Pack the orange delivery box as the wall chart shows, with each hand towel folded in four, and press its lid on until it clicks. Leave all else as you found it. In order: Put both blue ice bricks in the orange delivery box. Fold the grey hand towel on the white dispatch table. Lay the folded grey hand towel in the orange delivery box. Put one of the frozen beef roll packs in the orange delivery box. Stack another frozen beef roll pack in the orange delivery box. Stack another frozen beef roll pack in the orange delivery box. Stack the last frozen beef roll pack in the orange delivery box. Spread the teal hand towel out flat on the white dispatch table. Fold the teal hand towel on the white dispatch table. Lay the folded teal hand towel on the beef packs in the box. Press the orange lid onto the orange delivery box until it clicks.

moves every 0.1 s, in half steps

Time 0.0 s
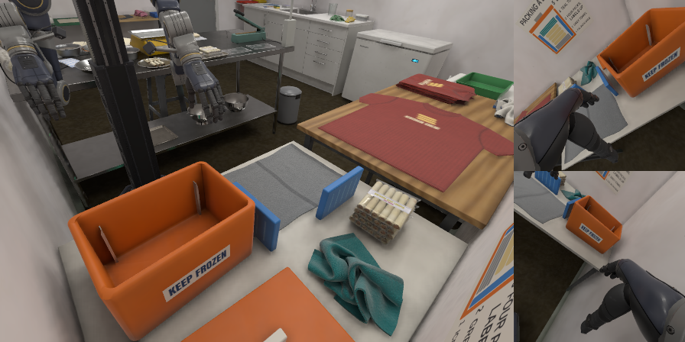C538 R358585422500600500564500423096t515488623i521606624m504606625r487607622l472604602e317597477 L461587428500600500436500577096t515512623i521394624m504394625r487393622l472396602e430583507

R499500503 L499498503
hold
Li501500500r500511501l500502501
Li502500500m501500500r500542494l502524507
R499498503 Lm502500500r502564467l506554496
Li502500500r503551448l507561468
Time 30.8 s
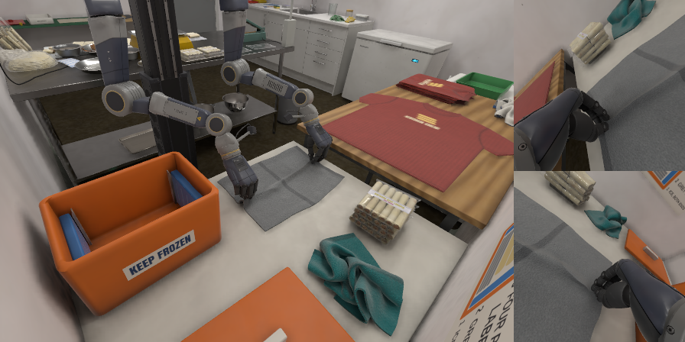C538 R497641398502600499563498423000t516552621i525553626m505539620r490542556l478542551e402582435 L561641451501600498436502577000t517464625i527451625m506452625r490458556l478459551e480583514

R484438513t503518490i496483492 L488438515r500498499l500499499
R484428515i495484493r500501500 L486428519
R483426518 L484426520
R480428520i494489495 L484428523
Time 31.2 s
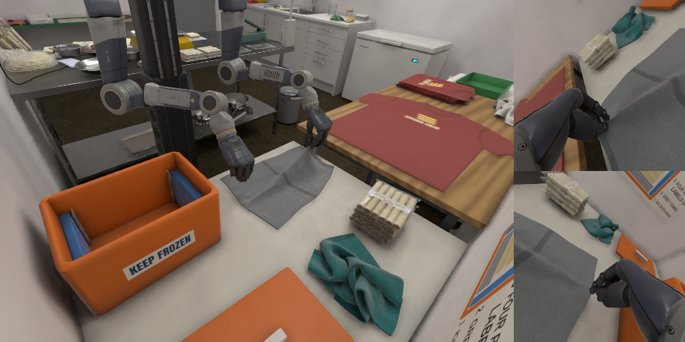C538 R493626401502600499563498423000t516555619i525546623m505540620r490543556l478542551e399582440 L558626455502600498436503577000t517464625i527451625m506452625r490457556l478458551e477583517

R478430524i495493496m500498498 L480430525
R475432528i495492496 L475430528
R474434529t503513493i497490495 L475434531
R473442532t501505497i499494498m500503501r500501498l500501498 L475442531
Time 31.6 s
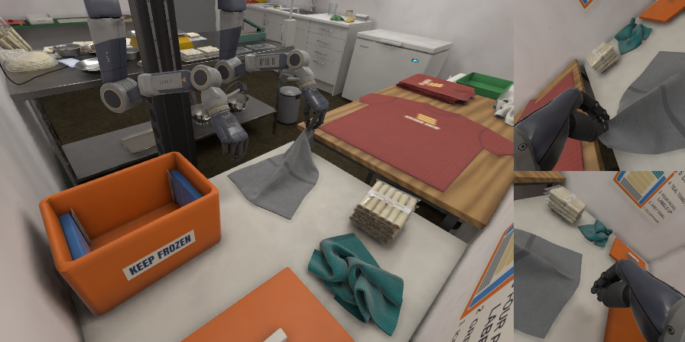C538 R488611407502600499563498423000t515555619i523547624m505540619r490543556l478542551e396583444 L553611461502600498436503577000t517464625i527451625m506452625r490457556l478458551e473583519

R475456531t500497500i501498500m500507503 L474454529
R476474530t499490503i501502501m500510505r500501498 L474474529
R479492523t498490503r500499502l501499502 L480492525
R489510512i500501500r500498504l501498503 L490508511
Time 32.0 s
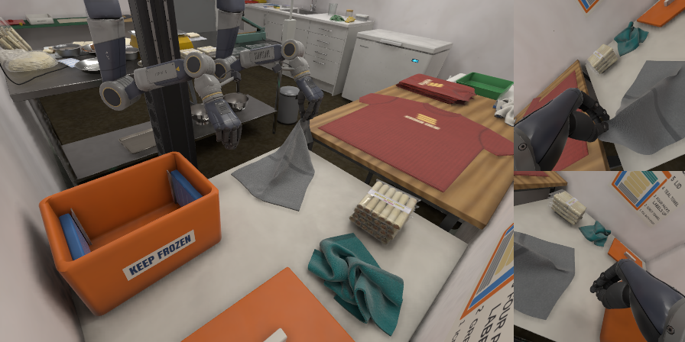C538 R484606413502600499563498423000t515554619i525549625m505541619r490543555l478542550e394583449 L549607467502600498436502577000t517464625i527451625m506452625r490457556l478458551e469583522

R504520495t497491502i501501501r500498504l501498504 L504518495
R520528472m499509506r500499503l501499503 L520528472
R534530457r500500502 L534532457
R543530448t496491502i501502500r500500502l500500502 L542530447
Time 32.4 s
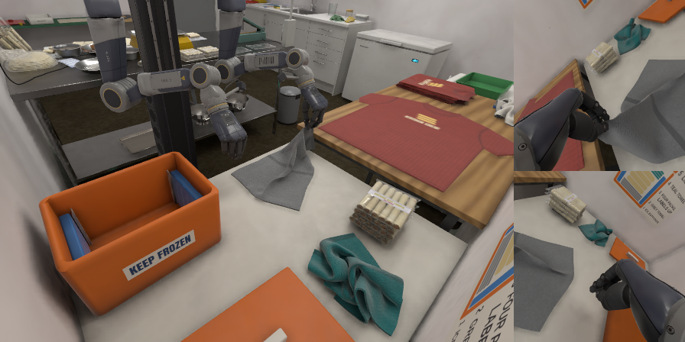C538 R489613406501600499563498423000t515552618i526549625m505540619r490542559l479541554e396583445 L554613460501600498436502577000t517464625i527451625m506452625r490457556l478458551e473583520

R545530444i501502501 L545530444
R543534446m498510506e531490442 L543534446
R541540449i502503501e531486444 L539538451
R538546452 L537544454
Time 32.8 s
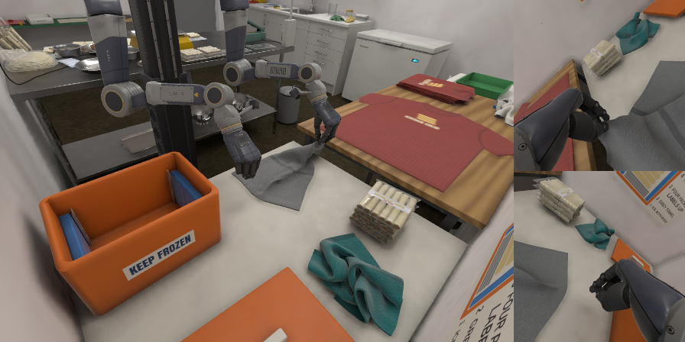C538 R499621394501600499563498423000t515552618i526549625m505540618r490542560l478541555e404581432 L564621448501600499436502577000t517464625i527451625m506452625r490457556l478458551e483583512

R535548458t495491502 L535548455
R533550462 L531552460
R528552465 L528552465
R522552471 L522550471
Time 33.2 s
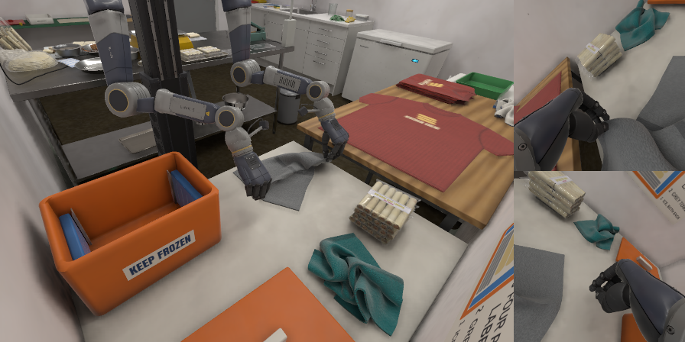C538 R506633385501600499563498423000t516551617i527551626m505540619r490542560l478541555e411577424 L571633439501600499436502577000t517464625i527451625m506452625r490457556l478458551e491581505

R517548479t495486504i501503501m498513507r500499503l501499502 L516546477
R512540485t495485504i501502501m498512507r500498506l501498505 L512540485
R508532490 L508532490
R504522495t496490502i499499500 L504522495
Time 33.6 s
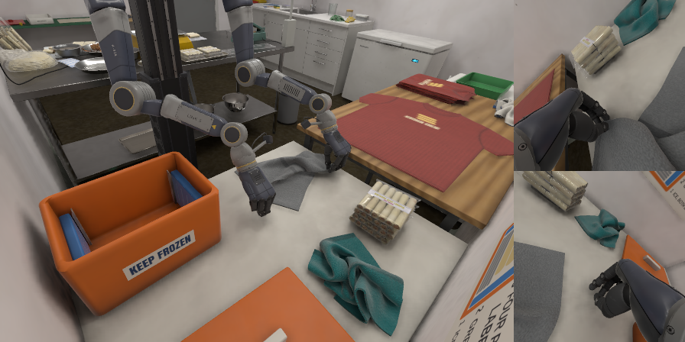C538 R509642382501600499563498423000t511538621i528553627m503552625r490540566l479539559e416575421 L574642436501600499436502577000t517464625i527451625m506452625r490457556l478458551e495579502

R500512500t499495501i498499500m501501501 L499512498
Rt501497501m501500500
Rt502495501i498498499m501501499 L498500501
Rt503508498i497492497m501495496r500501498l500501498
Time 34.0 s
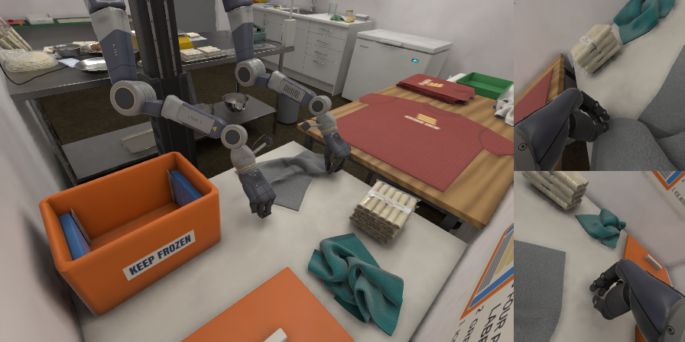C538 R509643382502600499563498423004t512533622i526551626m504552625r490540566l479539560e416575421 L574643436502600498436502577000t517464625i527451625m506452625r490457556l478458551e496579501

R498500501t504519493i495488495m500491494r500500497l501500497
Rt504525491i495488495m500489494r500500497l501500497
Rt503518493r500500497l501500497
Rt502507497i498495498m502497499r500500497
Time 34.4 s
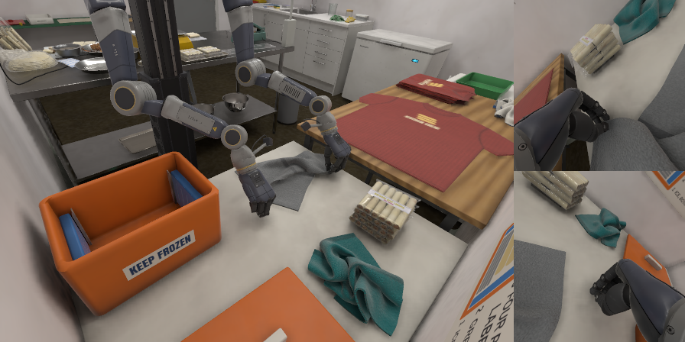C538 R509643382502600499563498423000t514545619i524545624m503546622r490540562l479539556e416575421 L574643436501600498436502577000t517464625i527451625m506452625r490457556l478458551e496579501

Rt501501499i499498499m502499500l500500498
R499492506500498500500t500495501i500504501m502504501r500500499l501500500
R499486513500496500500t499484503i502517503m501516503r500500502l500500502
R499480527500494500500t499478503i502530503m500523503r500499503l500500504
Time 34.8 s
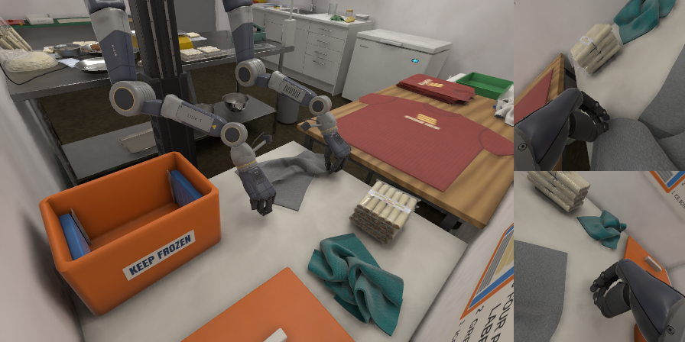C538 R509641384502600499565498424006t514535621i526555626m505556624r490540562l479539556e416575422 L574643436501600498436502577000t517464625i527451625m506452625r490457556l478458551e496579501

R498476542500490500500t499477503i500526501m501523502r500500502
R499478553500488500500t500486502m501516501r500500502
R499484560500488500500i498505499m501508500l500500501
R499490565500488500500t501498501r500500502l500500501
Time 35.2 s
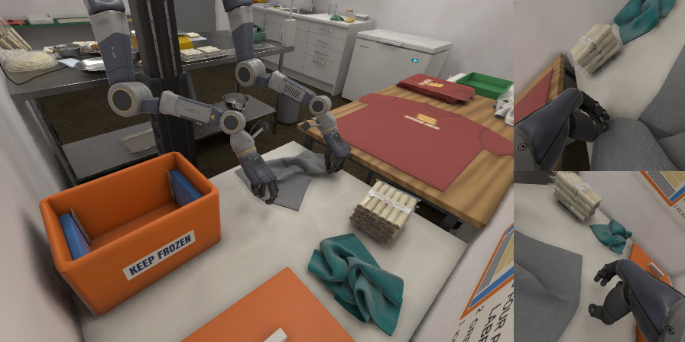C538 R509637396502600499571498430044t513517624i525576626m506576626r490540565l479539559e412578426 L574643436501600498436502577000t517464625i527451625m506452625r490457556l478458551e496579501

R499496565500490500500
R499498558500490500500t501501501i499500499m501500500r500501501
R500498548500492500500
R499498534500494500500
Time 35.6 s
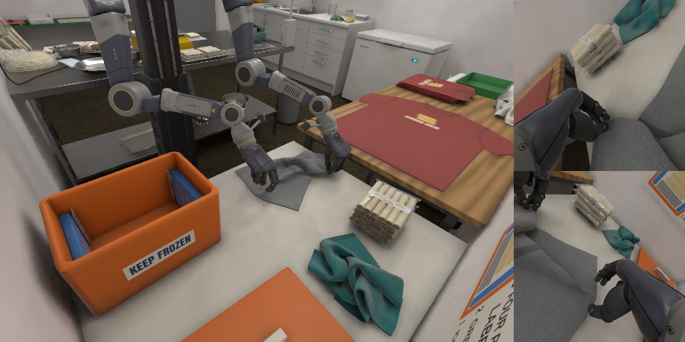C538 R510637407502600499576498435044t514517625i524576625m507576625r491540566l479539560e410579430 L574643436501600498436502577000t517464625i527451625m506452625r490457556l478458551e496579501

R499498520500496500500t501500500
R498500508
R498500504
hold
R498498501
